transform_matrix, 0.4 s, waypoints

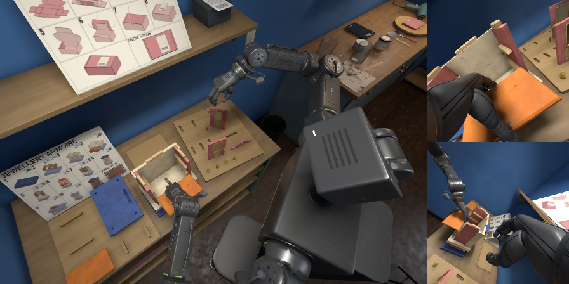R 437 -251 474, 12 17 -98, 55 81 21, 33, tips 12 17 104, 20 62 105, 5 62 105, -8 34 55, -18 33 50. L 450 54 188, 2 -15 -99, -93 35 -7, 81, tips 12 15 101, 18 -91 104, 3 -90 106, -11 -90 102, -24 -85 88. Base. Camera 221 258 1069, 22 -48 -85, -89 -46 4
right matrix: -0.827 0.549 0.121 0.437 0.563 0.808 0.175 -0.251 -0.002 0.213 -0.977 0.474; gripper: 0.033; thumb: 0.012 0.017 0.104; index: 0.020 0.062 0.105; middle: 0.005 0.062 0.105; ring: -0.008 0.034 0.055; little: -0.018 0.033 0.050
left matrix: -0.361 -0.932 0.016 0.450 -0.923 0.355 -0.150 0.054 0.134 -0.069 -0.989 0.188; gripper: 0.081; thumb: 0.012 0.015 0.101; index: 0.018 -0.091 0.104; middle: 0.003 -0.090 0.106; ring: -0.011 -0.090 0.102; little: -0.024 -0.085 0.088
base: 0.000 0.000 0.000

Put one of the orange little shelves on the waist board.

right matrix: -0.831 0.543 0.124 0.437 0.557 0.815 0.163 -0.250 -0.012 0.204 -0.979 0.474; thumb: 0.012 0.016 0.104; middle: 0.005 0.062 0.106; ring: -0.008 0.034 0.054
left matrix: -0.361 -0.932 0.017 0.490 -0.923 0.355 -0.150 0.040 0.134 -0.070 -0.989 0.188; gripper: 0.078; thumb: 0.010 0.006 0.103; index: 0.018 -0.083 0.106; middle: 0.003 -0.085 0.106; ring: -0.010 -0.083 0.103
